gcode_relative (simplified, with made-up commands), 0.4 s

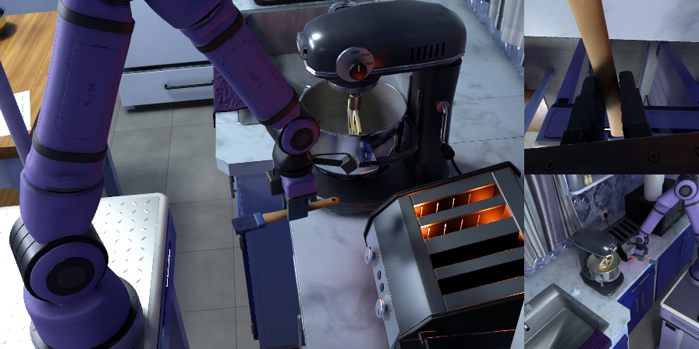R 615 91 132, -1 0 -100, 22 -98 -1, 17. Camera 559 -749 920, 0 77 -64, 100 -6 -7

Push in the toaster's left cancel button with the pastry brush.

G91 G1 X8.9 Y-9.2 Z1.4 A-0.3 B-0.4 C-2.6 S0.0
